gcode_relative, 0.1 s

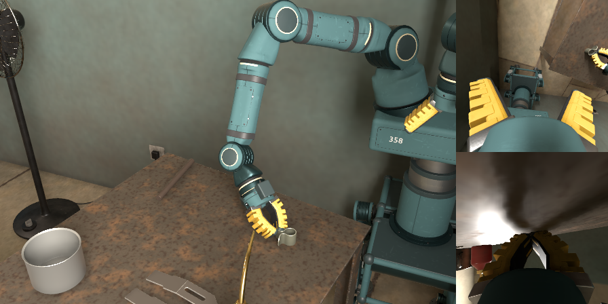R 570 -336 22, 43 66 -62, -84 55 0, 0. L 516 -27 303, 0 0 -100, 0 -100 0, 87. Camera 1405 -89 750, -79 -34 -51, -39 92 -2

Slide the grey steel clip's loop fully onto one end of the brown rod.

T1 G91 G1 X-0.1 Y-0.1 Z8.1
